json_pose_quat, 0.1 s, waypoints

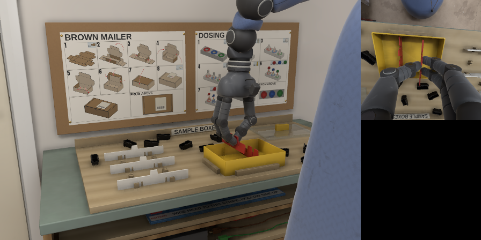R 599 -68 95, 0 6 -100, 6 100 6, 0, tips 0 -9 175, 15 10 177, -15 10 177. Base. Camera -125 426 364, 88 -41 -25, -42 -91 -1
{"arm": {"position": [0.599, -0.068, 0.095], "rotation": [0.003, -0.032, -0.999, -0.030], "gripper": 0.000, "thumb": [0.000, -0.009, 0.175], "index": [0.015, 0.010, 0.177], "middle": [-0.015, 0.010, 0.177]}, "base": [0.000, 0.000, 0.000]}

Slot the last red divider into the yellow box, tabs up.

{"arm": {"position": [0.594, -0.069, 0.088], "rotation": [0.002, -0.029, -0.999, -0.029], "thumb": [0.000, 0.015, 0.162], "index": [0.015, -0.010, 0.168], "middle": [-0.015, -0.007, 0.169]}, "base": [0.000, 0.000, 0.001]}
